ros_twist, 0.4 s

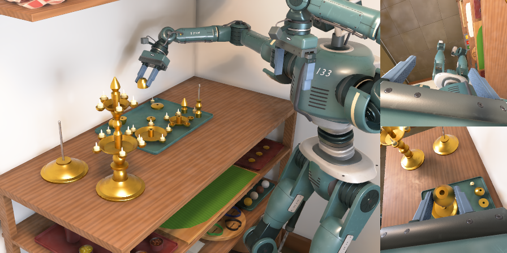R 466 -539 231, 62 33 -71, 46 -89 -1, 43. L 314 154 469, 0 0 -100, 0 -100 0, 110. Base. Camera 1088 1110 921, -40 -80 -45, -90 44 2

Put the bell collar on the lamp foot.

right_twist: {linear: {x: 0.000, y: 0.000, z: 0.000}, angular: {x: 0.00, y: 0.00, z: 0.00}}
right_gripper: {position: 0.032}
left_twist: {linear: {x: 0.000, y: 0.000, z: 0.000}, angular: {x: 0.00, y: 0.00, z: 0.00}}
left_gripper: {position: 0.110}
cmd_vel: {linear: {x: 0.147, y: 0.082}, angular: {z: 0.005}}
